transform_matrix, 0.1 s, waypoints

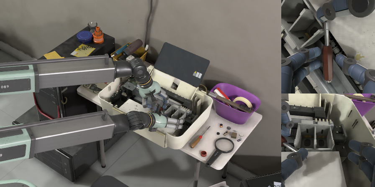R 854 179 597, 71 45 -53, 64 -74 23, 68, tips 0 -43 146, 12 42 147, -12 42 147. L 815 282 582, 38 2 -93, -92 -7 -38, 24, tips 0 21 145, 12 -20 146, -12 -20 146. Camera 531 -1146 1964, 11 74 -67, 99 -14 0
right matrix: 0.289 0.638 0.714 0.854 0.501 -0.736 0.455 0.179 0.816 0.226 -0.532 0.597; gripper: 0.068; thumb: 0.000 -0.043 0.146; index: 0.012 0.042 0.147; middle: -0.012 0.042 0.147
left matrix: 0.071 -0.924 0.376 0.815 -0.997 -0.070 0.017 0.282 0.011 -0.377 -0.926 0.582; gripper: 0.024; thumb: 0.000 0.021 0.145; index: 0.012 -0.020 0.146; middle: -0.012 -0.020 0.146

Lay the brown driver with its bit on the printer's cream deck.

right matrix: 0.283 0.634 0.719 0.854 0.503 -0.737 0.452 0.180 0.817 0.233 -0.528 0.595; gripper: 0.071; thumb: 0.000 -0.046 0.146; index: 0.012 0.043 0.147
left matrix: 0.089 -0.926 0.367 0.815 -0.996 -0.088 0.020 0.283 0.013 -0.367 -0.930 0.581; gripper: 0.016; thumb: 0.000 0.017 0.145; index: 0.012 -0.016 0.146; middle: -0.012 -0.016 0.146
